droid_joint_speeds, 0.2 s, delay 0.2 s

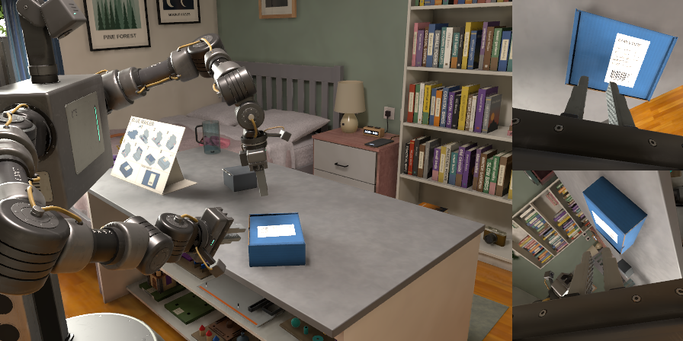R joints 75 65 -109 126 7 -11 2, 510 -185 747, 57 75 -33, -50 0 -87, 14. L joints 110 1 -113 84 -69 14 -6, 573 31 771, 14 0 -99, 1 -100 0, 26. Torso joints 506. Base. Camera 572 -1144 1209, -1 95 -31, 100 0 -3

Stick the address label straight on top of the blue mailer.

[0.00, 0.00, 0.00, 0.00, 0.00, 0.00, 0.00, 0.87, 0.19, 0.49, -0.02, 0.24, -0.09, 0.08, -0.28, 0.76, 0.000, 0.000, 0.000, 0.00]
